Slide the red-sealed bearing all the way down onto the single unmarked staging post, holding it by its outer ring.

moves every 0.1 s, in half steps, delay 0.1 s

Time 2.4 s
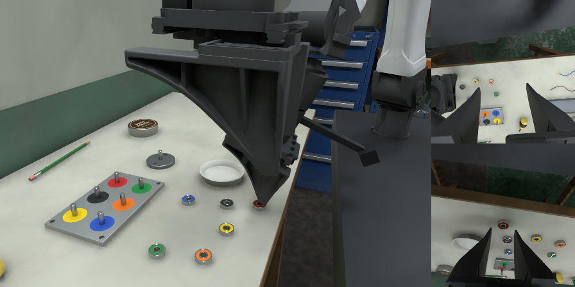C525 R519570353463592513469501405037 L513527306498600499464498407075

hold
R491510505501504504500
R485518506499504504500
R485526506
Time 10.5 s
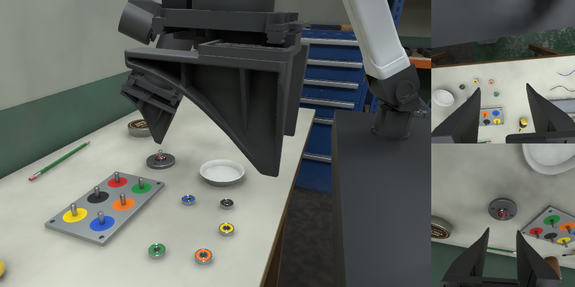C525 R475559390456590498498497400045 L513527306498600499464498407075

R557458505
R543476505
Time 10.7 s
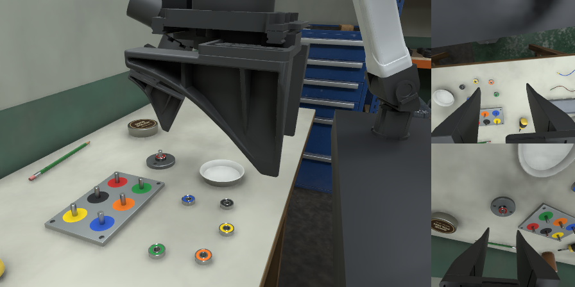C525 R479554391457590499498498400045 L513527306498600499464498407075

hold
hold
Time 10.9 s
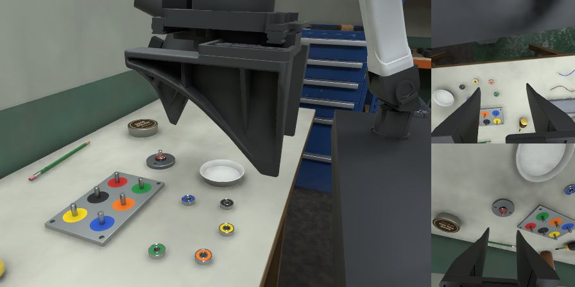C525 R482552391458591499498498400045 L513527306498600499464498407075

hold
hold
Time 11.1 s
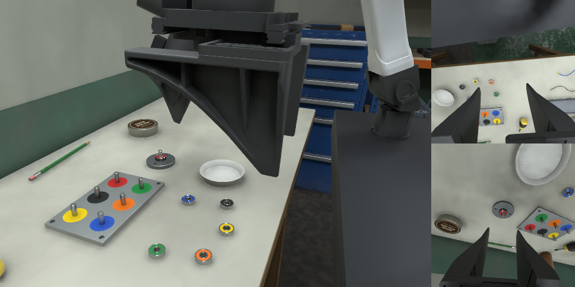C525 R482552391459591499498498400045 L513527306498600499464498407075

hold
hold
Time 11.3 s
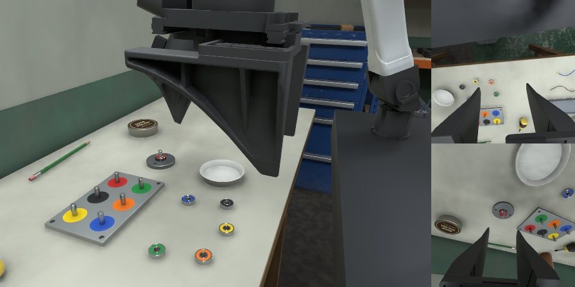C525 R483552391459591499498498400045 L513527306498600499464498407075

hold
hold
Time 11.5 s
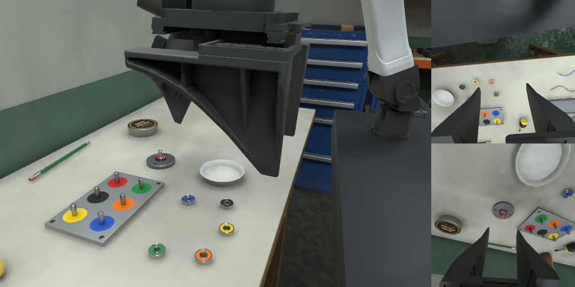C525 R483552391459591499498498400045 L513527306498600499464498407075

hold
hold
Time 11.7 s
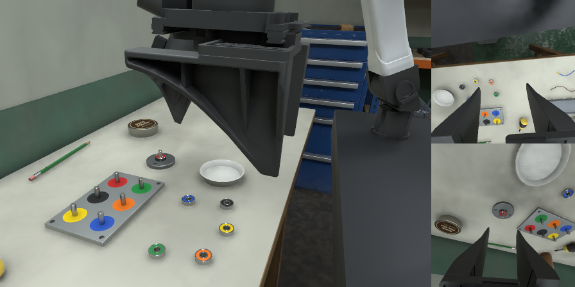C525 R483552391459591499498498400045 L513527306498600499464498407075

hold
hold
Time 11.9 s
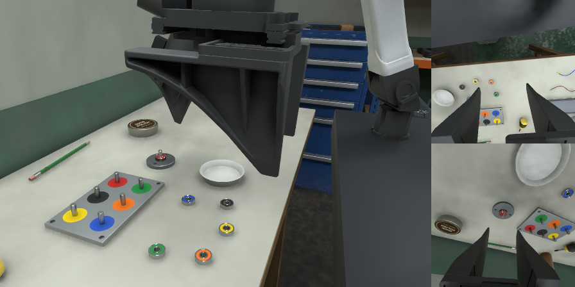C525 R483552391459591499498498400045 L513527306498600499464498407075

done
